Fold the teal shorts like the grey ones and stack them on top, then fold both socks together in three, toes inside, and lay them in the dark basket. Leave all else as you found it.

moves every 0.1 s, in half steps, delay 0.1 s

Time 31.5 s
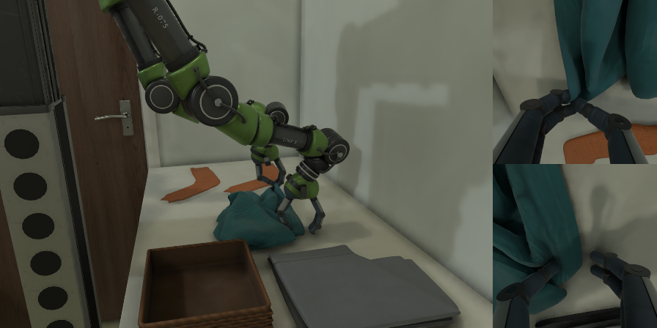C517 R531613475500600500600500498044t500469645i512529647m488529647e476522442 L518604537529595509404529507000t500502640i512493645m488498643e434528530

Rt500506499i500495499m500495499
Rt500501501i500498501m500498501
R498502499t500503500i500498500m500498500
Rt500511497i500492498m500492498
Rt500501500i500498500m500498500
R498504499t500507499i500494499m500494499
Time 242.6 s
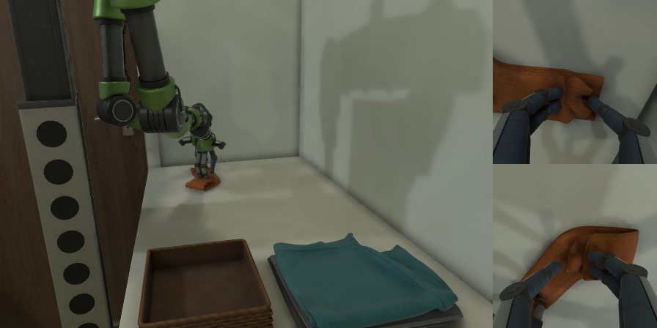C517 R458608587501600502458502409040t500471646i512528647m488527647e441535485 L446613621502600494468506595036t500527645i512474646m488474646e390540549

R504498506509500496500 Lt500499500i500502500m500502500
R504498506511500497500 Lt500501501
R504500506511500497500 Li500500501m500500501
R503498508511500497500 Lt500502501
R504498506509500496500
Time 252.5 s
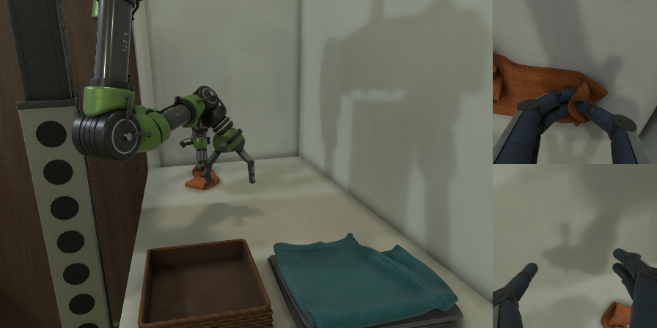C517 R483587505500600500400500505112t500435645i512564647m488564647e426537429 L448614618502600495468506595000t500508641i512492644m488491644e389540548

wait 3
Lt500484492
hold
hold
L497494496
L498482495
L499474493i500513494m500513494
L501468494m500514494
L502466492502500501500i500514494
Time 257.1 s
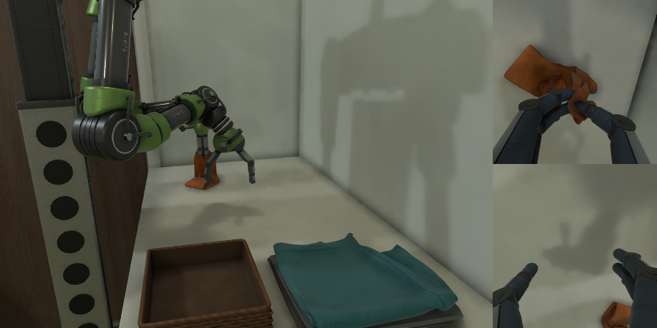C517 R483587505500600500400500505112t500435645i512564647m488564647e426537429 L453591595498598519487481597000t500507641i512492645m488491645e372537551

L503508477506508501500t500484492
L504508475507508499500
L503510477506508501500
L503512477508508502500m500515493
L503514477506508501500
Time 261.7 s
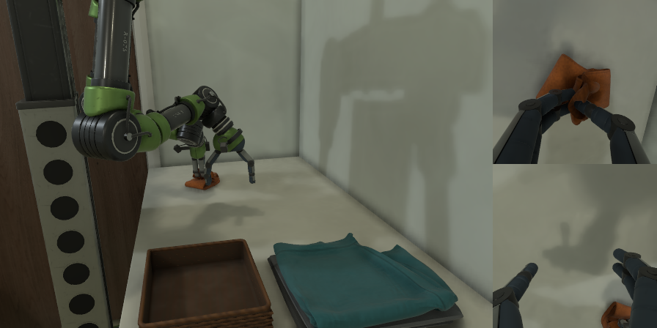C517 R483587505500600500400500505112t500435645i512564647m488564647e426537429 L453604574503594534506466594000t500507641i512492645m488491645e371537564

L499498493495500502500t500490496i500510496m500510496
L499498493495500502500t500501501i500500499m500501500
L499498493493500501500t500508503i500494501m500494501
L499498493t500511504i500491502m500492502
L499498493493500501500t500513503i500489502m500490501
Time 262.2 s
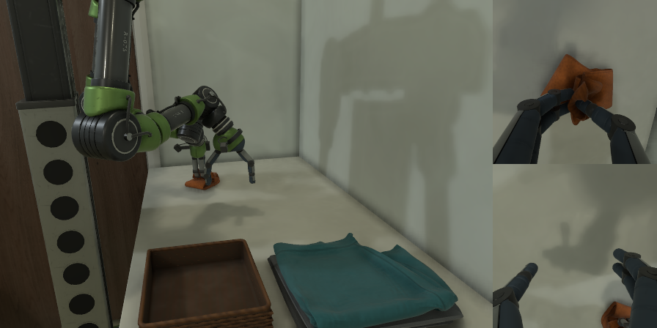C517 R483587505500600500400500505112t500435645i512564647m488564647e426537429 L453604573502595530506470595005t500511644i512489645m488489646e371537564

L499500493491500500500t500508502i500493501m500494501
L498500495488500501500t500505500i500495500m500495500
L497498496488500501500t500503500i500497500m500497500
L497498496488500501500t500504500i500496500m500496500
L500498496488500501500t500503500m500496500
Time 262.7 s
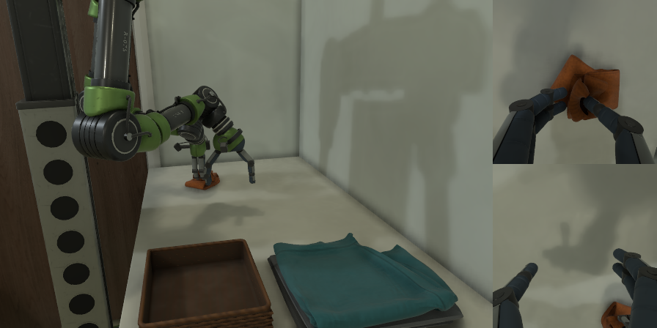C517 R483587505500600500400500505112t500435645i512564647m488564647e426537429 L453604572501597523507477597025t500522646i512480647m488480647e370536564

L500500496487500500500t500504500i500495500m500495500
L500500496487500500500
L497498496487500500500t500505500i500495500m500495500
L500498496487500500500t500503500m500497500
L498496495486500502500t500505500i500495500m500495500
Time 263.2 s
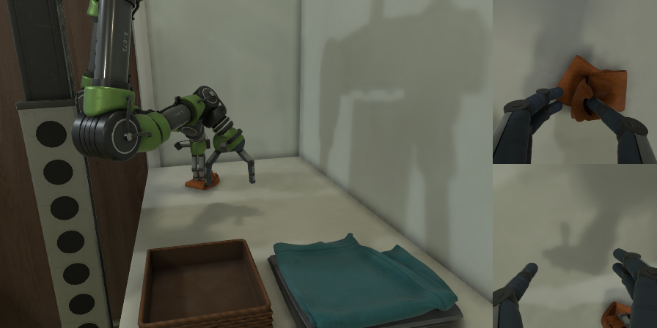C517 R483587505500600500400500505112t500435645i512564647m488564647e426537429 L453604571501599513507487599037t500527646i512474647m488474647e368536562

L500498496486500502500
L499498497
hold
L498498499
hold
hold
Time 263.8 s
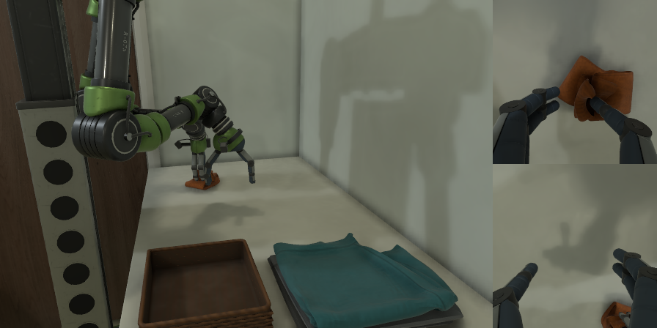C517 R483587505500600500400500505112t500435645i512564647m488564647e426537429 L453604570500600506507494600045t500531646i512470647m488470647e367536560

L499498502498500499500t500503500i500497500m500497500
L500496504
L499494506497500501500t500505500i500495500m500495500
L501494507497500501500t500503500i500497500m500497500
L501494507496500500500t500505500i500495500m500495500
L501494507
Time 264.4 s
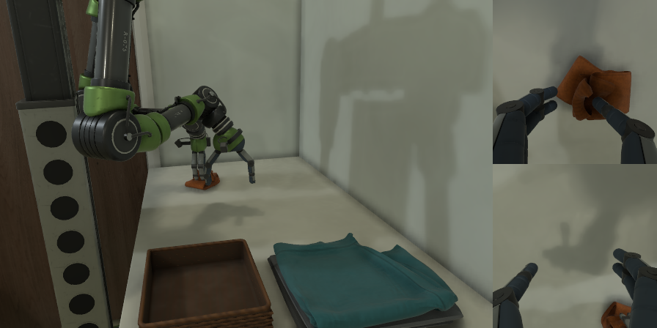C517 R483587505500600500400500505112t500435645i512564647m488564647e426537429 L453603571500600504507496600053t500536646i512466647m488466647e367536559

L499494506496500500500t500506500i500494500m500494500
L499494506t500503500i500497500m500497500
L499494506496500500500t500506500i500494500m500494500
L499496506t500504500i500496500m500496500
L498498508496500500500t500506500i500494500m500494500
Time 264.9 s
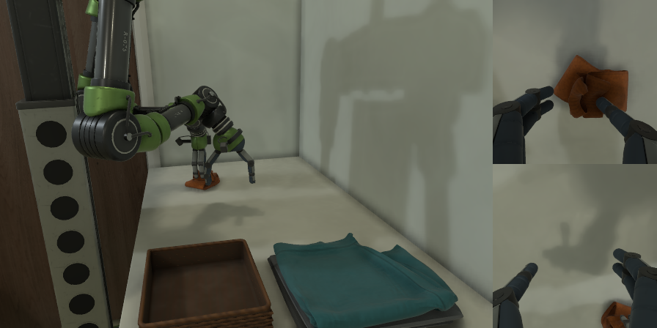C517 R483587505500600500400500505112t500435645i512564647m488564647e426537429 L453602572500600501507499600064t500541646i512460647m488460647e366536557

L500500509t500503500
L500500509497500501500t500506500i500494500m500494500
L500500509497500501500
L500500509496500500500t500506500i500494500m500494500
L500498509
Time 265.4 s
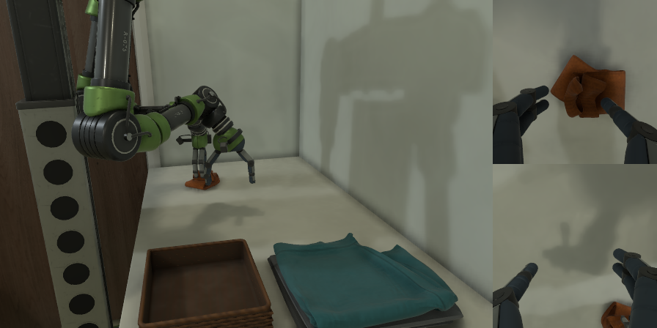C517 R483587505500600500400500505112t500435645i512564647m488564647e426537429 L453602574500600498507502600079t500549646i512453647m488453647e367536555

hold
hold
hold
L499506502496500500500t500501500
L499512502490500502500t500496500i500504500m500503500
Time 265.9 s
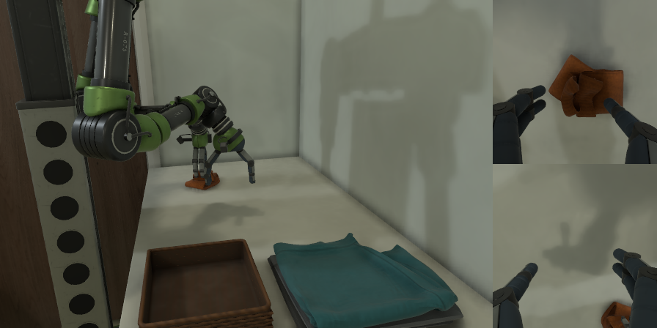C517 R483587505500600500400500505112t500435645i512564647m488564647e426537429 L453601575500600496507504600086t500552646i512449647m488449647e367536554

L499516502486498502500t500498500i500503500
L499514502486498502500t500496500i500503500m500503500
L499510497487500500500t500487499i500510500m500510500
L500508496487500500500t500499500i500501500m500501500
L500504491487500500500t500492500i500508500m500507500
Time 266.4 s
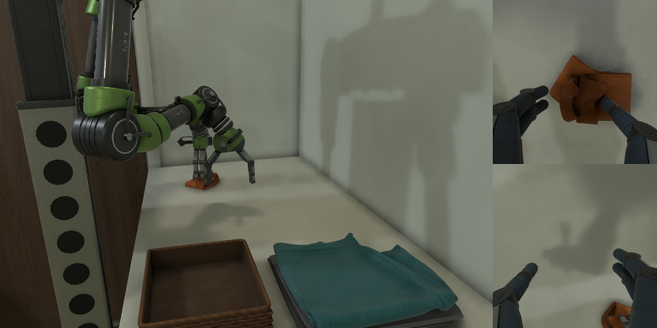C517 R483587505500600500400500505112t500435645i512564647m488564647e426537429 L453604575499599486506514599072t500545646i512455647m488455647e368536551

L498502490490500502500t500502500i500499500m500499500
L497498485493500501500
L498498483493500501500i500499500m500499500
L497498480t500501500
L498498481496500500500t500499500
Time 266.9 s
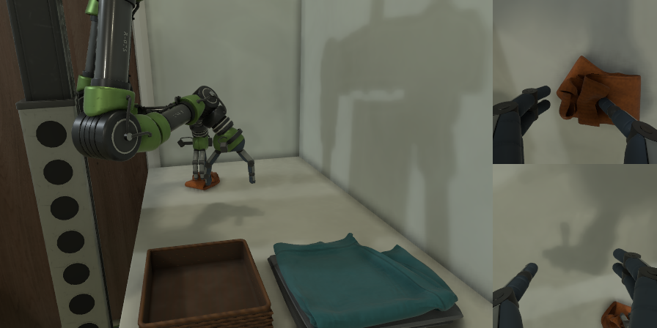C517 R483587505500600500400500505112t500435645i512564647m488564647e426537429 L453605572498598479506521598072t500545646i512456647m488456647e369536551

L497498480496500500500t500496500i500503500m500503500
L498496481t500498500i500501500m500502500
L498498481t500495500i500504500m500504500
L498498481t500500499i500501500m500501500
L498498481498500499500t500501500
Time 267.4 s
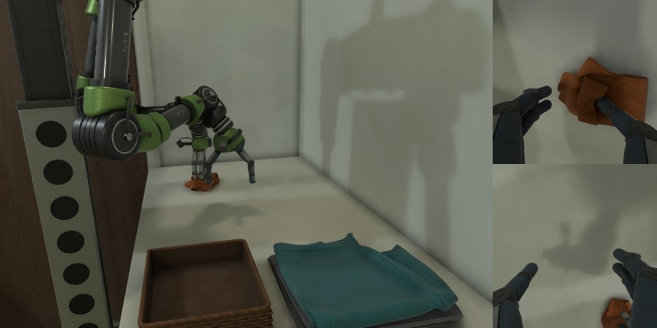C517 R483587505500600500400500505112t500435645i512564647m488564647e426537429 L453604568498597477506523597066t500542646i512458647m488458647e368536552

L498498481t500501500
L498498481497500501500
L497498480
hold
hold
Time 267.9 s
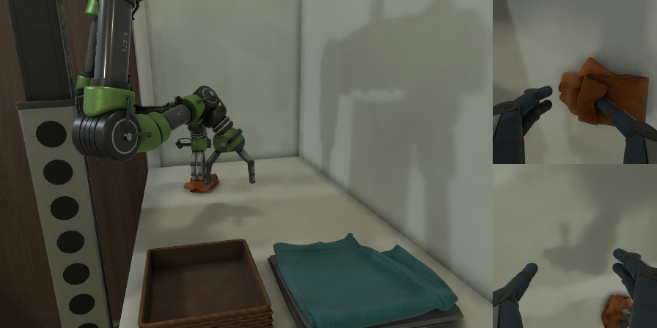C517 R483587505500600500400500505112t500435645i512564647m488564647e426537429 L452604564498597476506524597067t500543646i512459647m488459647e367536554

hold
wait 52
L495498497
L491496495
L490494493499500497500
L488494492
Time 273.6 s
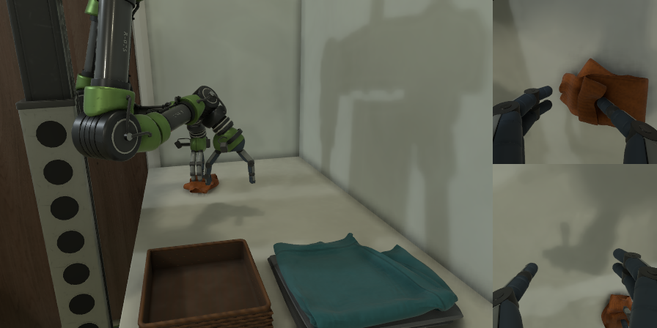C517 R483587505500600500400500505112t500435645i512564647m488564647e426537429 L452604563498597476506524597067t500543646i512459647m488459647e366536554

L492496489
L493496487
L497496487
L497492489
L498490490
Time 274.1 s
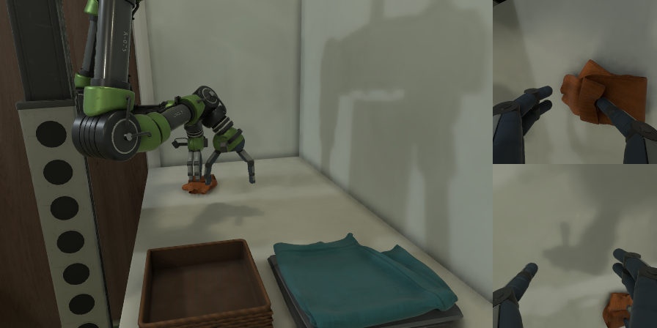C517 R483587505500600500400500505112t500435645i512564647m488564647e426537429 L450603561499597475506525597067t500543646i512459647m488459647e364535555

L498488490
L498488490
L500488491
L500490491
L500490491
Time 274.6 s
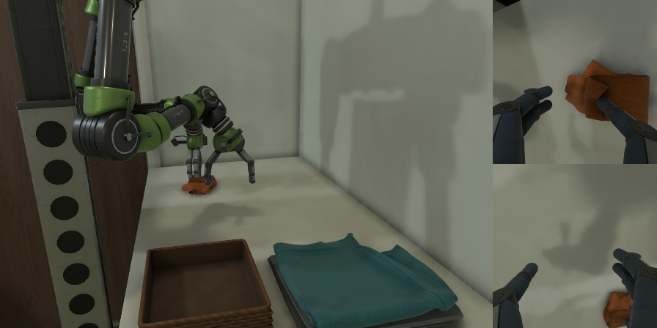C517 R483587505500600500400500505112t500435645i512564647m488564647e426537429 L450600559499597475506525597067t500542646i512459647m488459647e364535556

L499490488
L499492488
L500492487
L502494487
L502494487
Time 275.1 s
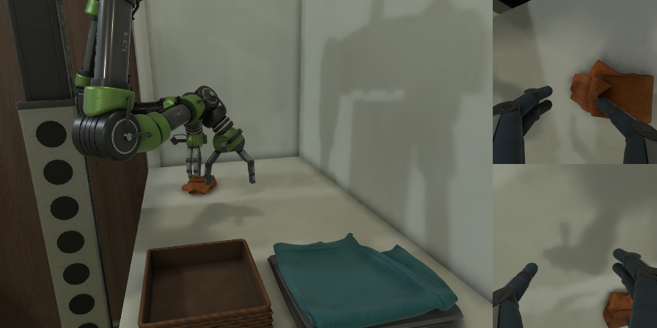C517 R483587505500600500400500505112t500435645i512564647m488564647e426537429 L450598556499597475506525597067t500542646i512459647m488459647e364535558

L500496487
L500498487
L501500485
L500500487
L500502487
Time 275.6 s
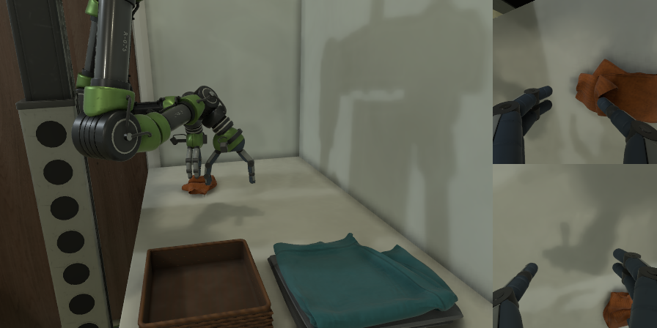C517 R483587505500600500400500505112t500435645i512564647m488564647e426537429 L451598553499597475506525597067t500542646i512459647m488459647e364535560

L500502487
L500504487
hold
hold
hold
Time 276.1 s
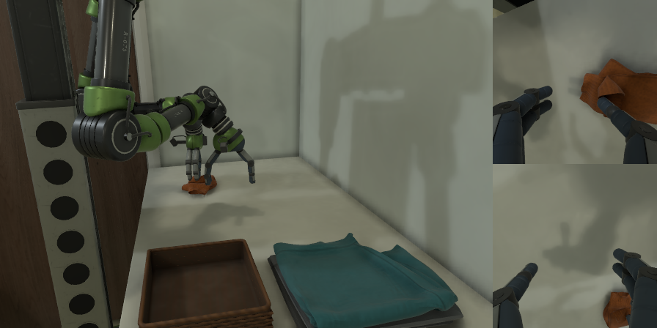C517 R483587505500600500400500505112t500435645i512564647m488564647e426537429 L451599551499597475506525597067t500542646i512459647m488459647e365535561

L500494509504502502500t500497500i500503500m500503500
L501490521506502501500t500494499i500504499m500504499
L501488530506500501500t500497500i500503500m500503500
L501492532504500500500t500497500i500503500m500503500
L501494534t500489499i500509499m500509499
L501496534t500495500i500505500m500505500
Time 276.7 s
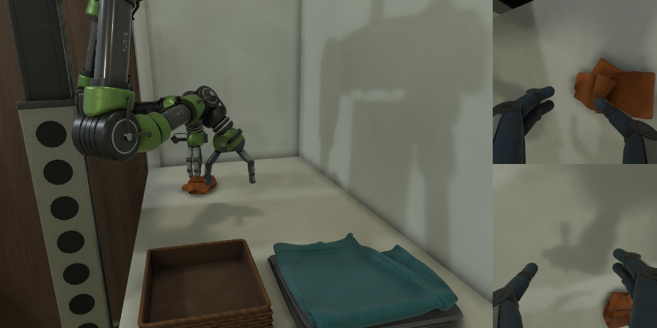C517 R483587505500600500400500505112t500435645i512564647m488564647e426537429 L451597555498598478506522597060t500538645i512462647m488462647e365535560

L501498534t500495500i500505500m500505500
L502498535t500497500i500503500m500503500
L502498535t500488498i500509499m500509499
L502498535t500496500i500505500m500505500
L501500534t500497500i500504500m500504500
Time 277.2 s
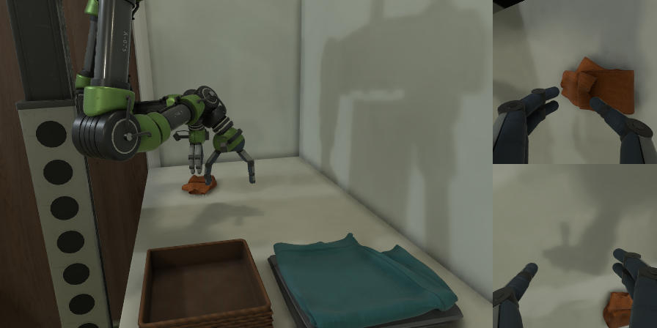C517 R483587505500600500400500505112t500435645i512564647m488564647e426537429 L451596563498598479507521597042t500529645i512470646m488470646e365535555

L501500534t500498500i500502500m500503500
L501502534t500488497i500509498m500509498
L501504537t500497501i500504501m500504501
L500508538502498501500t500498502i500503501m500503501
L500512538t500500502i500502501m500502501
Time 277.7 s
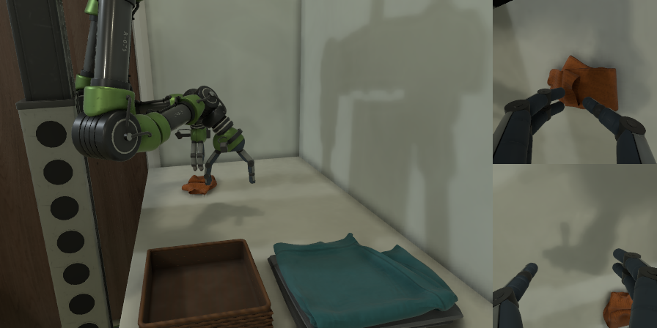C517 R483587505500600500400500505112t500435645i512564647m488564647e426537429 L452597571498598479507521597023t500519643i512479645m488479645e367536551

L500514536500498500500t500499500i500501500m500501500
L500516531t500492497i500507498m500507498
L499518524t500497500i500503500m500503500
L499518515500498500500t500497500i500504500m500504500
L500520509498498499500t500500502i500503501m500503501
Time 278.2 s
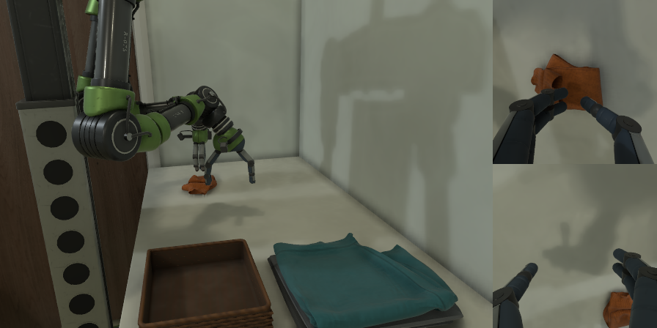C517 R483587505500600500400500505112t500435645i512564647m488564647e426537429 L452600579498598478506522597016t500516644i512483646m488482646e370536547

L500520504t500495499i500504499m500504499
L499516502497500501500t500500501i500502500m500502500
hold
Lt500502501
hold
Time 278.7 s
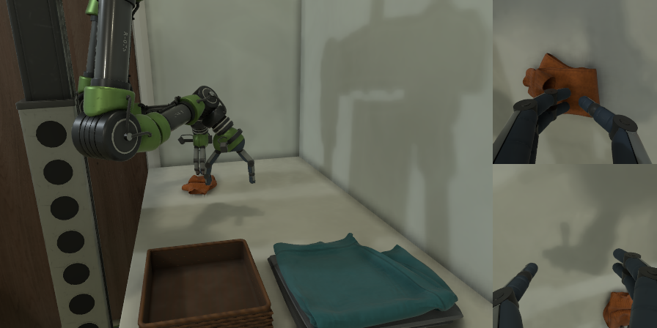C517 R483587505500600500400500505112t500435645i512564647m488564647e426537429 L452604580498597477505523597012t500515645i512485646m488485646e372537547

hold
L500502500501500498500
L500506500
L498508499
L498508499
L498508499
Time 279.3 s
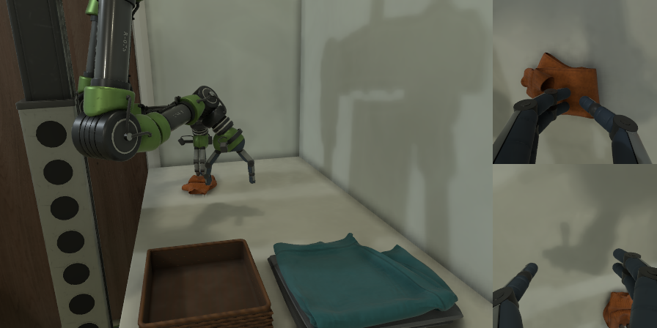C517 R483587505500600500400500505112t500435645i512564647m488564647e426537429 L452605580499597477505523597013t500515646i512485646m488485646e371537547

L500508500
L500508500
L500508500
L498508499
L498508499
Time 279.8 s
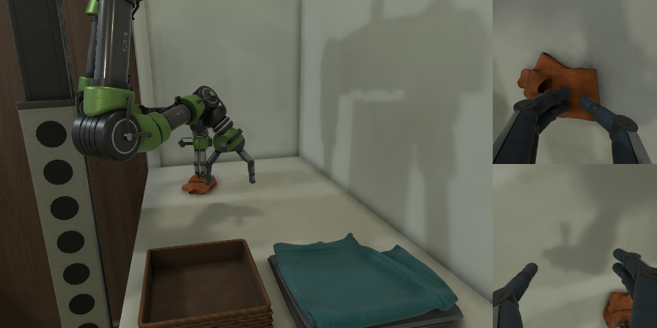C517 R483587505500600500400500505112t500435645i512564647m488564647e426537429 L452607580499597477505523597013t500515646i512485646m488485646e372537547

L498508499
L500508500
L500508500
L500508500
L498508499
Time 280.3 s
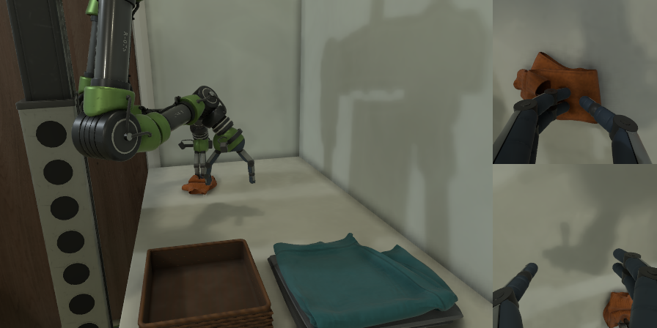C517 R483587505500600500400500505112t500435645i512564647m488564647e426537429 L452609580499597477505523597013t500515646i512485646m488485646e372537547

L498508499
L498508499
L498508499
L500506500
Lt500501500
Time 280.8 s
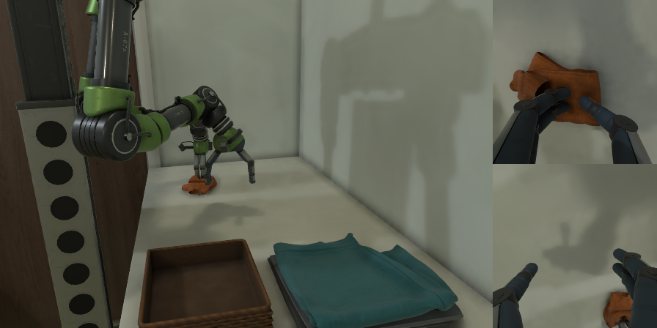C517 R483587505500600500400500505112t500435645i512564647m488564647e426537429 L452611580499597477505523597013t500515646i512485646m488485646e372537547

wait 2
L496502498t500504500i500497501m500497501
L497502496501498498500t500507500i500495501m500495501
L496502494t500508500i500493500m500493500
L497502492503500499500t500508500i500493500m500493500
L497502492504500500500t500510501i500491500m500491500
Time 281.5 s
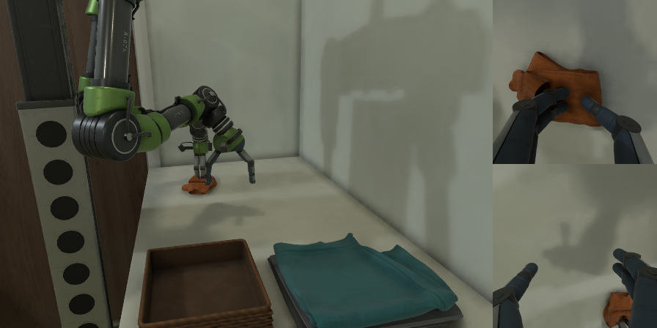C517 R483587505500600500400500505112t500435645i512564647m488564647e426537429 L452611579500597477504523597018t500518645i512483647m488483646e372537547

L498500490t500511501i500490501m500490501
L497500492504500500500t500511501i500491500m500490500
L497500492t500512501i500491500m500490500
L497502492t500511501i500493500m500491500
L499502493502500501500t500511501i500492500m500491500
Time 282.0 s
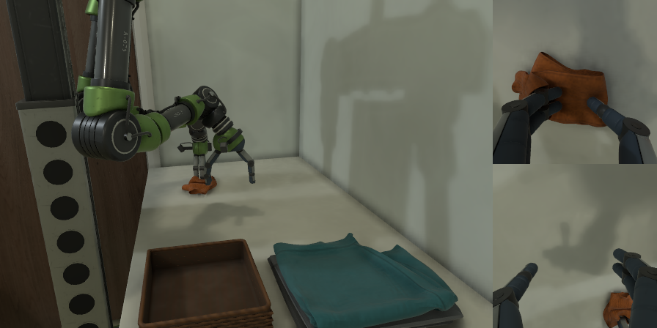C517 R483587505500600500400500505112t500435645i512564647m488564647e426537429 L452611578500598480505520598039t500528645i512472646m488472646e370536548

L499502493503500499500t500510501
L497502492503500499500t500507500
L497502492503500499500t500500501i500501500m500501500
L497502492t500497500
L497502492502500501500t500498500
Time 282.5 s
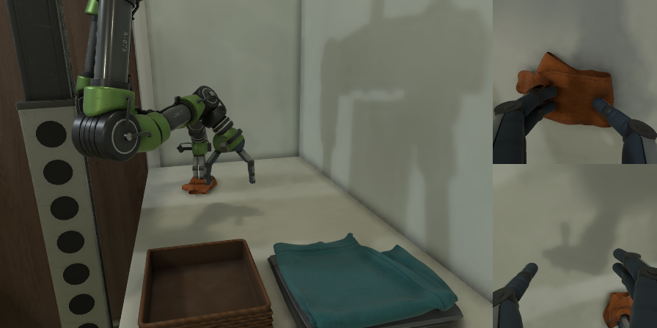C517 R483587505500600500400500505112t500435645i512564647m488564647e426537429 L452611576500598482505518598053t500535645i512465646m488465646e369536549

L497502492502500501500t500502500i500499500m500499500
L497502492502500501500t500505500i500497500m500497500
L498500490502500501500t500505500i500496500m500496500
L498500490t500507501i500494501m500494501
L497500492503500499500t500507501i500494501m500494501
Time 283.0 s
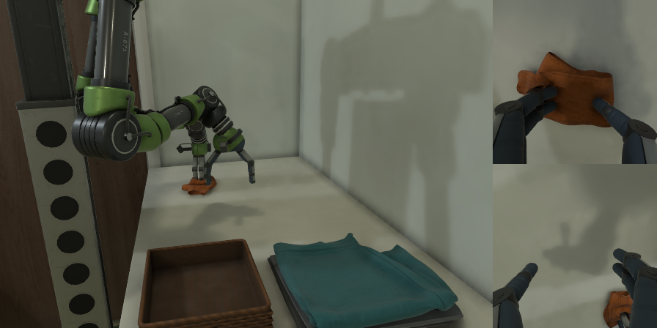C517 R483587505500600500400500505112t500435645i512564647m488564647e426537429 L452610575500599484505516599054t500536645i512465646m488465646e368536551

L497502492t500509500i500491500m500491500
L497502492t500508500m500492500
L499502493t500510500i500491499m500489500
L499502493502500501500t500510500i500492499m500494500
L499502493t500511500i500491500m500497500
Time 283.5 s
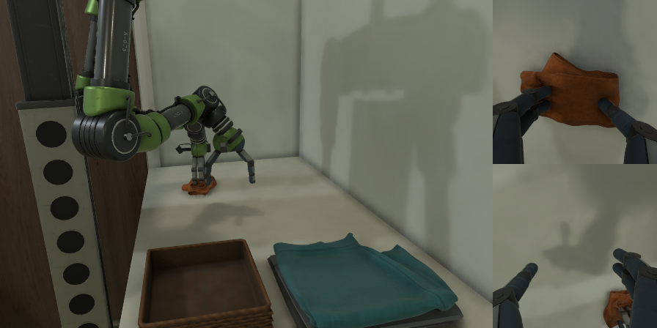C517 R483587505500600500400500505112t500435645i512564647m488564647e426537429 L452610573500599486505514599071t500544645i512456646m488455647e367536552

L497502492502500501500t500511499m500498500
L497502492t500509499i500499500
L497502492502500501500t500509499i500499500m500496500
L497502492i500501500
L499502493t500507500i500497500m500495500
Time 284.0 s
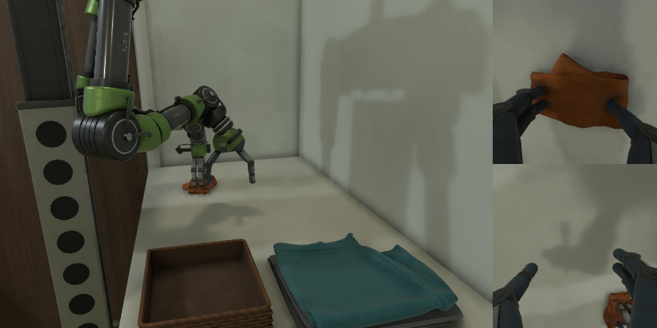C517 R483587505500600500400500505112t500435645i512564647m488564647e426537429 L452610571500599487504513599089t500556645i512449646m488451647e367536553

L499500493501500498500t500504500
L499500493t500505500i500495500m500495500
L497502492502500501500t500503500
L497502492502500501500t500504500i500495500m500495500
L497502492t500502500
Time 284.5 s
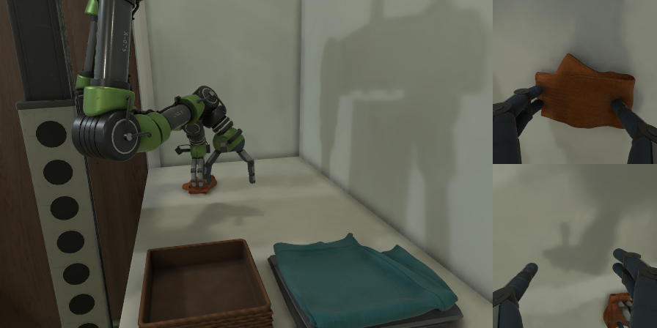C517 R483587505500600500400500505112t500435645i512564647m488564647e426537429 L452610570500599489504511599101t500563645i512445646m488445647e366536555

L497500492t500503500i500495500m500495500
L499500493500500500500
L499500493t500503501i500495500m500495500
L499502493
L497502492500500500500t500503501i500495500m500495500
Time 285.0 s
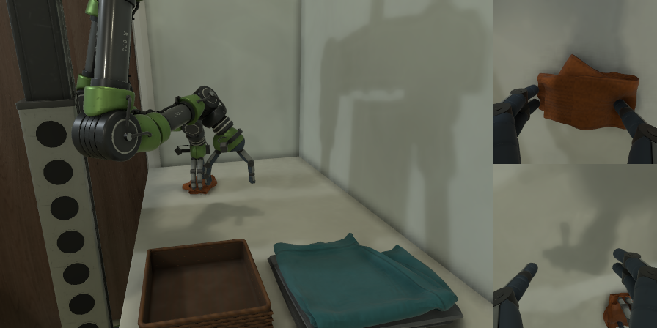C517 R483587505500600500400500505112t500435645i512564647m488564647e426537429 L452610568500600490505510599111t500567645i512439647m488439647e366536556

L497502492
L497502492500500500500t500503500i500495500m500495500
L499500493500500500500
L499500493
L500500496500500500500t500499501m500499500
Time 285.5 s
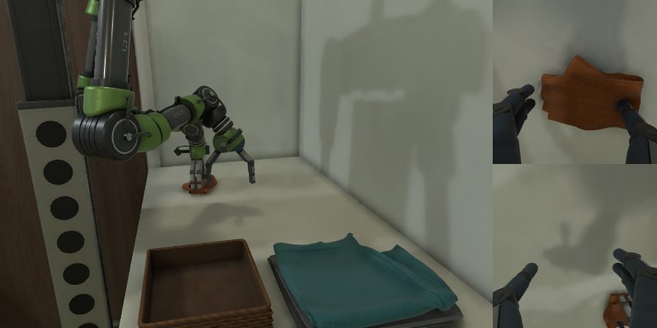C517 R483587505500600500400500505112t500435645i512564647m488564647e426537429 L451610567500600491505509599124t500573645i512432646m488432647e366536557

L499502497t500498501
Lt500497501
Lt500496501
Lt500496501
Rt500499500i500501500m500501500 L498500499t500496501
R503500504500504500500 L498496499
R507500508500508500500t500498500i500502500m500502500 L498492499t500497501
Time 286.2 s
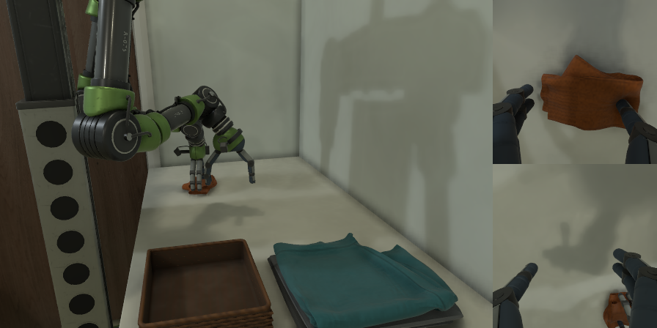C517 R483587505500600500400500505112t500435645i512564647m488564647e426537429 L451610566500600492505508600123t500571645i512431646m488431647e366536558

R511500513500512500500m500501500 L500488500
R515500514500514500500t500498500i500502500m500502500 L500486500
R518502518500518500500 L500482500
R522502523500520500500t500497500i500503500m500503500 L500478500t500499500
R527502527500524500500 L499472502t500501499
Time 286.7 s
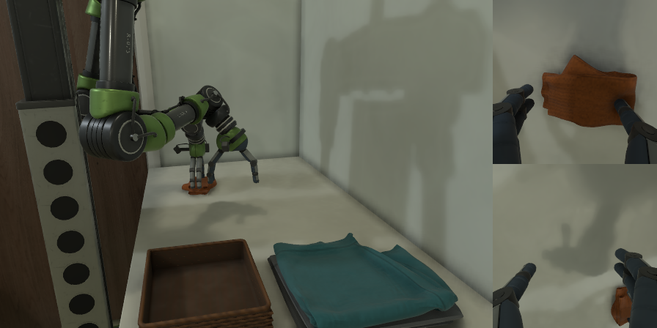C517 R485588508500600500401500514118t500432645i512567646m488567647e428538434 L451608566500600491505509599120t500569646i512431646m488431647e366535557

R531502532500526500500t500497500i500503500m500503500 L499468502t500500499i500501500
R534502535500530500500t500497500i500502500m500502500 L500466504t500496501i500505501m500504501
R536504539500532500500i500502500m500502500 L501462507503498499500t500497500i500504500m500503500
R537504542501532498500 L501460512504496500500t500495500i500505500m500504500
R539506542501530498500t500498500i500502500m500502500 L500458518506494501500t500493499i500508499m500507499
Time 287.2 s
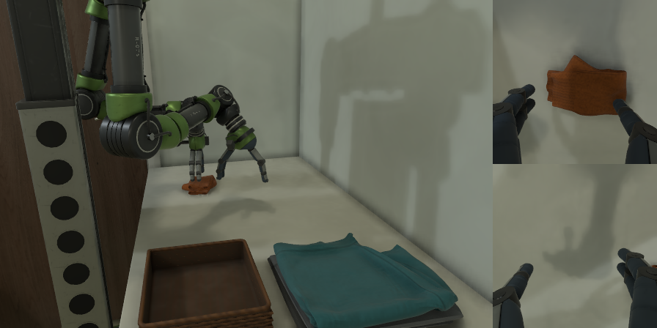C517 R492588515500600500406500534126t500428645i512571646m488571646e434540446 L451601567500600491504509600115t500566646i512435647m488434647e365535557

R539506542500530500500 L501460525506494501500t500490500i500510500m500511500
R537504542500528500500 L500462531506494501500t500489500m500511500
R534504538500526500500 L501464534506494501500t500496500i500505500m500510500
R529504535500522500500i500501500m500501500 L501466534506494501500t500496500i500505500
R527504530500520500500 L501470530504494500500t500496500i500505500
